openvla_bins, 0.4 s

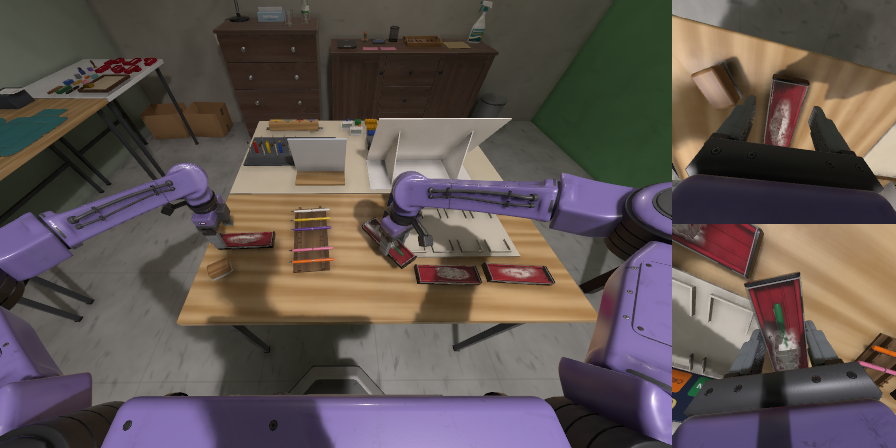R 164 58 650, 0 63 78, -82 45 -36, 56. L -342 28 683, 0 62 79, -4 -78 62, 75. Base. Head 0 52. Camera 612, 0 -62 -78

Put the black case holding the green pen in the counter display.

172 97 156 127 180 196 127 126 127 129 127 129 128 203 128 128 128 128 128
